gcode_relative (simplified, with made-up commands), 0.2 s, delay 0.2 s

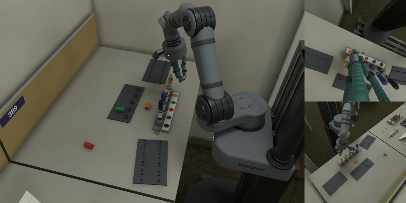R 348 -250 896, -22 -15 -96, -91 39 15, 25. Base. Camera 223 851 1705, 17 -73 -66, -97 -26 3

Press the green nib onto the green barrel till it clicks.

G91 G1 X20.9 Y10.1 Z-5.9 A5.2 B10.9 C8.0 S21.2
